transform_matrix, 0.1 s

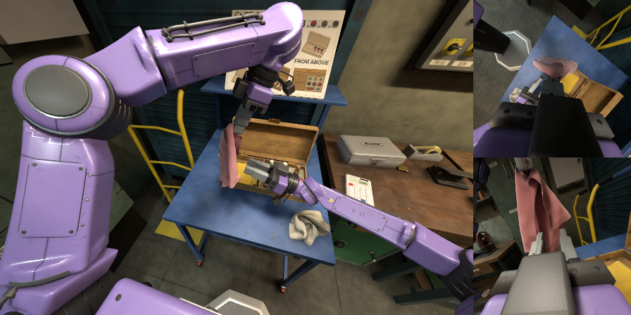R 481 77 1032, 5 97 23, 99 -1 -14, 32. L 475 116 1176, -16 34 -93, 90 44 0, 2. Base. Camera 129 22 1410, 69 20 -69, 27 -96 0
right matrix: 0.135 0.990 0.046 0.481 -0.234 -0.013 0.972 0.077 0.963 -0.142 0.230 1.032; gripper: 0.032
left matrix: -0.408 0.898 -0.165 0.475 0.832 0.440 0.337 0.116 0.375 0.001 -0.927 1.176; gripper: 0.002
base: 0.000 0.000 0.000

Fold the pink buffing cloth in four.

right matrix: 0.141 0.975 0.173 0.482 -0.288 -0.127 0.949 0.082 0.947 -0.183 0.263 1.035
left gripper: 0.003
